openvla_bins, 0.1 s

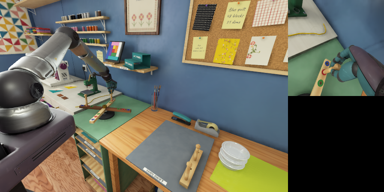R -290 -37 1129, -2 92 38, 20 -37 91, 5, tips 15 35 124, 23 54 125, 6 57 125, -10 43 56, -22 42 51. Base. Camera 1328, 2 -91 -40

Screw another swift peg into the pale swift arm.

128 128 128 128 128 128 0 128 128 128 128 128 128 128 128 128 128 128 128 128 128 128 128 128 128
